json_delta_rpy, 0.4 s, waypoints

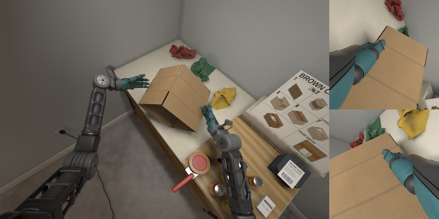R 560 -92 988, 41 90 -14, 72 -41 -57, 24, tips 56 104 74, 27 143 97, 10 143 112, -26 153 85. L 634 175 1039, -8 -98 -16, -78 -4 62, 29, tips 55 -104 74, 27 -144 96, 4 -153 102, -11 -137 106. Base. Head 10 62. Camera 223 11 1598, 46 8 -88, 17 -98 0

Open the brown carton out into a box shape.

{"right": {"position": {"x": 15.7, "y": 75.9, "z": 38.2}, "rotation": {"roll": 2.4, "pitch": -1.0, "yaw": 2.3}, "grip": 0.27, "thumb": {"thumb_x": -0.4, "thumb_y": 0.1, "thumb_z": 0.0}, "index": {"index_x": 0.0, "index_y": 0.3, "index_z": -0.2}, "middle": {"middle_x": -3.1, "middle_y": 4.5, "middle_z": -4.3}, "ring": {"ring_x": 9.2, "ring_y": -15.8, "ring_z": 20.1}}, "left": {"position": {"x": -18.1, "y": -36.3, "z": 37.4}, "rotation": {"roll": -5.5, "pitch": -1.5, "yaw": -4.8}, "grip": 0.30, "thumb": {"thumb_x": -0.1, "thumb_y": 0.1, "thumb_z": 0.8}, "index": {"index_x": -0.2, "index_y": -0.8, "index_z": -0.5}, "middle": {"middle_x": 0.0, "middle_y": -0.1, "middle_z": -0.1}, "ring": {"ring_x": -2.7, "ring_y": 15.5, "ring_z": 11.0}}, "base": {"forward": 0.0, "left": -0.1, "turn_left": 0.0}}
